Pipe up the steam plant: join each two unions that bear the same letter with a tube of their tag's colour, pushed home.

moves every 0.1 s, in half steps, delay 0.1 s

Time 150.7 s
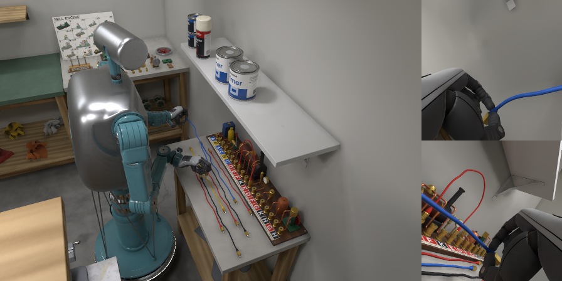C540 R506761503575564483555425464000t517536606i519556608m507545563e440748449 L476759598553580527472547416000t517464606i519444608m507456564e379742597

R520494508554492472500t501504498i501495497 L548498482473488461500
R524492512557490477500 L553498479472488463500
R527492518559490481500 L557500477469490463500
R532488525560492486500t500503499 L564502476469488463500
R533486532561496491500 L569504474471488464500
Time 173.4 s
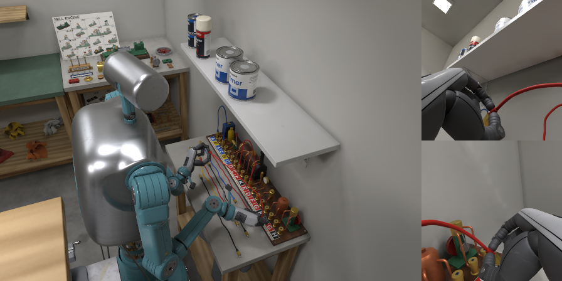C540 R562761443576552540556479420000t517535606i519556608m506545563e467748387 L509737510590504543527574438000t517465607i519444608m507455563e430745528

R531498505525506491500e528498499 L558528462440510482500t500496498e539504430
R531500505524504492500 L561534462439506489500t500495498i501505497
R533502506524504495500 L563538463438500499500t500494497i501506496
R531502508523504497500 L560540466439494509500i501507496e551486435
R530506509518502498500 L552536472445490517500t501493497i502508495m500500499e560478457
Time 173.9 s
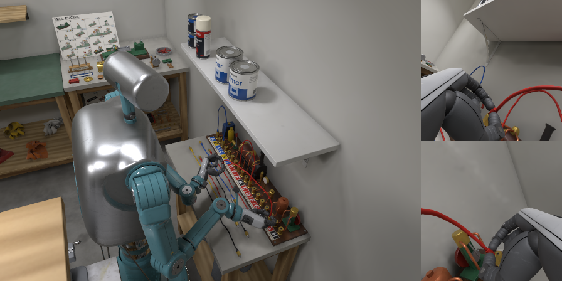C540 R570761444581537546552495414000t517535606i519556608m506545563e472747390 L525746500592515535531527409000t517464606i519444608m507455563e441744509

R529508511516502498500e527496506 L539528479452488521500t501492497e557476472
R523508508511502500500e530494501 L524518487462490522500e545480485
R517504505507500501500e524496498 L513508495474492519500i501509495e532484495
R509502503e513498498 L504502498486496512500e517492500
Re506498500 Lt501495498i500506496
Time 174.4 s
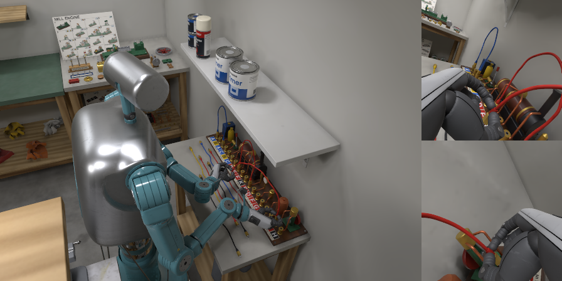C540 R577762446582531549550504414000t517535606i519556608m506545563e478746390 L533752496585541534537500407000t517464606i521445608m507455562e452740505

Lt501497499i499504497
R500500500 Lm500500501
hold
hold
hold
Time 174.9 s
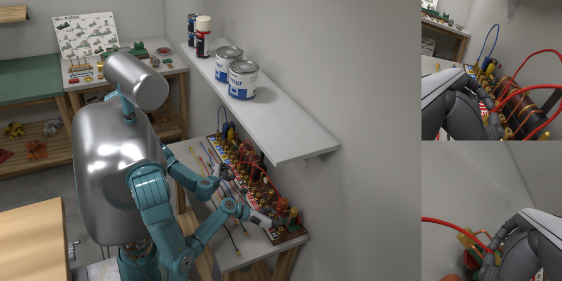C540 R577762446581531549551504414000t517535606i519556608m506545563e478746390 L533753496584542534537500407000t517464607i519444608m507455563e452740505

hold
hold
R499508499504502496500
R500514497510500493500
R499516499508500494500
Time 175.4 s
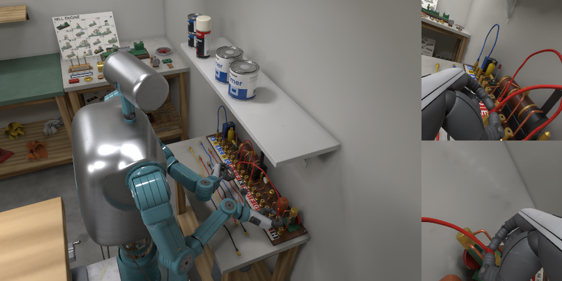C540 R577763446582527550551505414000t517535606i519556608m506545563e478746390 L533753496584542534537500407000t517464607i519444608m507455563e452740505

R500512500
R500510500
R500508500
R497516500i501495497m500500501
R496526502t501504499i501495496
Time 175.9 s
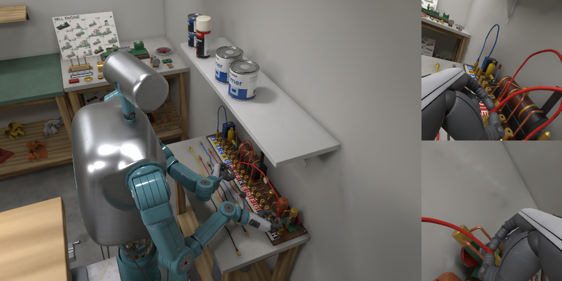C540 R577766446583525550550506414000t518535606i519556608m506545563e478746391 L533752496584542534537500407000t517464607i519444608m507455563e452740505

R494534503t501505499i501494496m501500500
R494538503t500506498i500493496m500500499
R494532503t500508496i500493497
R493528502t500509496i501492497
R496518502i501492497
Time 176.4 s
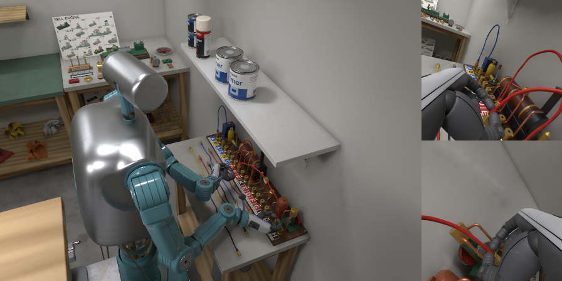C540 R577767446583524550550505414000t519536606i519556607m506545563e478746392 L532752496584542534537500407000t517464607i519444608m507455563e452739505

R497504500
R500498500
R500498500
R500496500
hold
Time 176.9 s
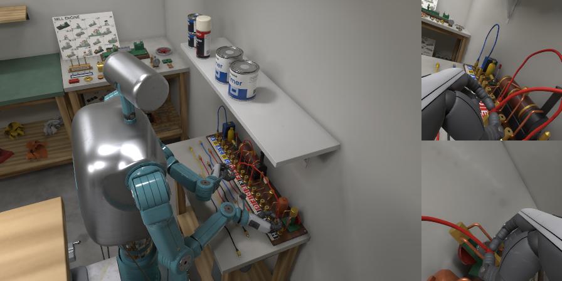C540 R577767446583526550550506414000t518536606i519556608m506545563e477747391 L533752496584542534537500407000t517464607i519444608m507455563e452740505

Rt501507496i502493496
Rt501508496i502492495
R501498501t501506497i501494496
R500500500t501502499i500498499 L500500500
R500504500t500499500i499501500
Rt501498500i500502500
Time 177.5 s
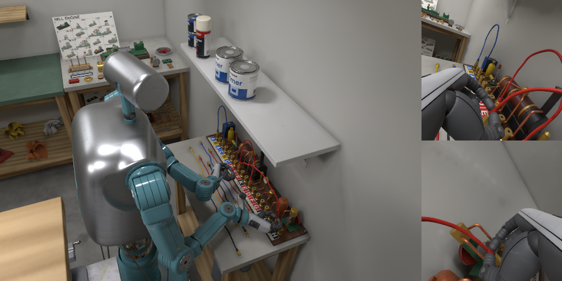C540 R577767446583525550550506414000t517535606i519556608m506545563e477747391 L533752496584542534537500407000t517464607i519444608m507455563e452740505

Rt500498500i499503500
R500502500t500497500i499503500
R496502499
R487496490i500502500m500500501 L500500500498508496500e501502523
R474492478t500501500i500502500m500499505 L499502499498518490500e500504547
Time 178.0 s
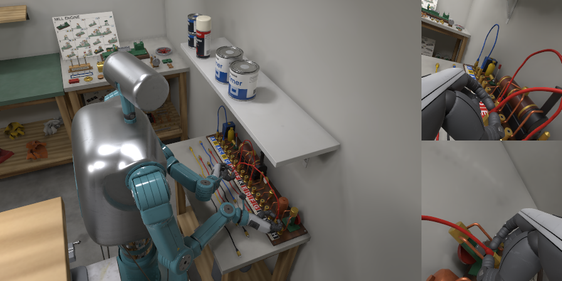C540 R575767445583525550550506414005t517532606i518560608m506545563e476747390 L533752496585541532535499406000t517464607i519444608m507455563e452740507

R456490456500498500500m500499506 L503508491500530486500
R446486432499494499500m500500506e458486413 L508512474500538483500
R454476409494486503500m500500506e467466378 L524518443500538483500
R473468397492478506500m500500506 L544522418502534486500e531484485
R497464404489474509500m500499504 L568522413505528489500e554472460
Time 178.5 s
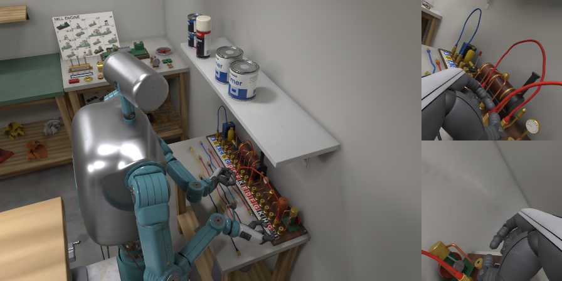C540 R564762426577529557558504419004t518533606i518561608m506544572e468740365 L538756484596529504505496400000t517464607i519444608m507455563e452740513

R515462415487476507500m500500502 L587520425506526494500t501495498i501506496e555466448
R522464427487478507500 L598518446503528497500e548466458
R524468437487482507500 L597518470500530497500t501494497i501507495e545466479
R520476453490488505500 L582518495500530497500t501493497i501508495m500500499
R515484467493492504500 L561516508497528497500t501492496
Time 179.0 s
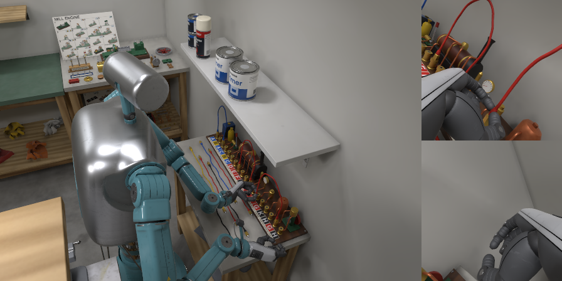C540 R569753408563541566572501431004t518533606i518561608m506543574e475719341 L562760471595524480480500402000t518464607i519445607m507455563e465731504

R508492483496496502500 L531512510499518499500
hold
R500500497 Lt501493497
Lt500496499i501505497
Lt500497499i501504497
